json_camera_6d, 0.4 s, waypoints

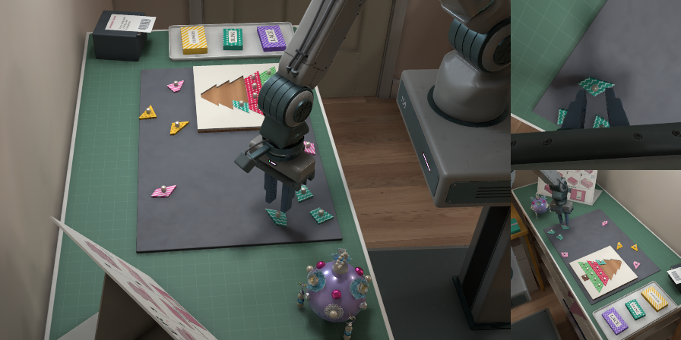R 42 54 1239, -3 74 68, -75 -46 47, 25. Camera 924, 3 -74 -67
{"arm": {"position": [0.042, 0.054, 1.239], "rotation": [-0.658, 0.496, -0.567, -0.753, -0.460, 0.471], "gripper": 0.025}}

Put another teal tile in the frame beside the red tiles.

{"arm": {"position": [0.042, 0.075, 1.258], "rotation": [-0.658, 0.495, -0.567, -0.752, -0.460, 0.471], "gripper": 0.025}}
